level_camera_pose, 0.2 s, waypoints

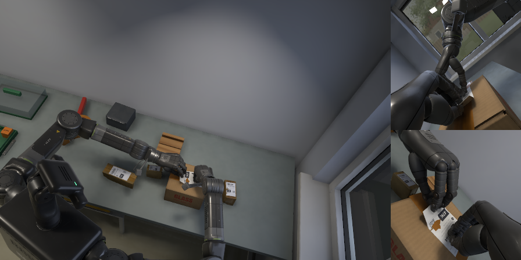R 210 1256 720, -2 99 14, -15 -14 98, 0, tips 13 40 123, 22 49 125, 4 49 125, -12 51 121, -28 53 110. L 138 1246 735, 61 79 -9, -76 61 21, 0, tips 15 -40 124, 20 -51 125, 4 -50 124, -12 -46 121, -27 -50 109. Base. Camera 1387, 13 77 62, 99 -16 0
R553814430498599514485486598000t500500500i500500500m500500500r500500500l500500500 L535812434561579491424561521000t500500500i500500500m500500500r500500500l500500500 B500500500

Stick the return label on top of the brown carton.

R550815431498599513485487598000t506536479i498482490m501490495 L535812434561579491424561520000t500485494i499510495m500502499r501503499
